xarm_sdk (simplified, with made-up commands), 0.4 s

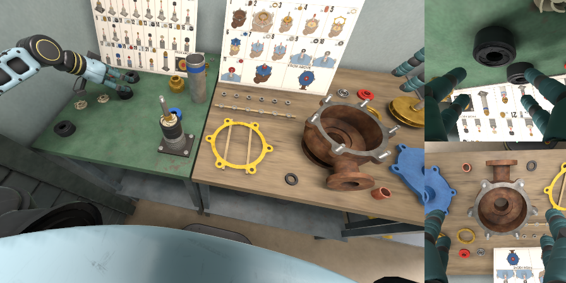R 402 -299 1120, 0 0 -100, 0 100 0, 112, tips 19 -66 131, 19 66 131, -19 66 131, -19 -66 131. L 556 444 884, 58 -27 -77, 42 91 0, 66, tips 18 41 131, 19 -41 131, -19 -40 131, -19 41 131. Base. Camera 120 15 1290, 52 11 -85, 21 -98 0
right.set_servo_cartesian([402.1, -298.8, 1120.3, -180.0, -0.1, 180.0])
right.set_gripper_position(850)
right.move_thumb(18.6, -65.9, 131.1)
right.move_index(18.6, 65.7, 131.2)
right.move_middle(-18.6, 65.7, 131.2)
right.move_ring(-18.6, -65.7, 131.2)
left.set_servo_cartesian([555.8, 443.6, 884.2, -179.9, 39.9, 155.0])
left.set_gripper_position(499)
left.move_thumb(18.4, 41.0, 131.0)
left.move_index(18.6, -40.9, 131.3)
left.move_middle(-18.6, -40.4, 131.5)
left.move_ring(-18.6, 40.8, 131.0)
base.move(0.0, 0.0, 0.0)

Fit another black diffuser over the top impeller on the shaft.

right.set_servo_cartesian([402.3, -298.7, 1120.2, -180.0, -0.1, 180.0])
left.set_servo_cartesian([555.2, 442.2, 861.0, -179.9, 39.9, 155.0])
left.set_gripper_position(502)
left.move_thumb(18.4, 41.7, 130.9)
left.move_index(18.6, -41.2, 131.1)
left.move_middle(-18.6, -40.0, 131.5)
left.move_ring(-18.6, 40.7, 130.8)
base.move(-0.1, -0.1, 0.0)
